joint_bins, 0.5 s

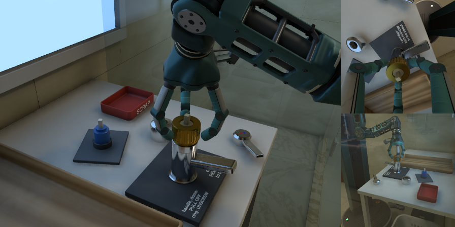R joints -38 -5 119 -39 -99 -116, 337 118 129, 0 0 -100, -80 60 0, 57, tips 0 -36 152, 32 19 152, -32 18 152. Torso joints 813. Base. Camera -2 442 434, 66 -55 -51, -63 -78 4

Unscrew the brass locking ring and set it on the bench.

127 140 114 115 89 176 99 128 128 128 128 128 128 128 128 128 128 128 128 128
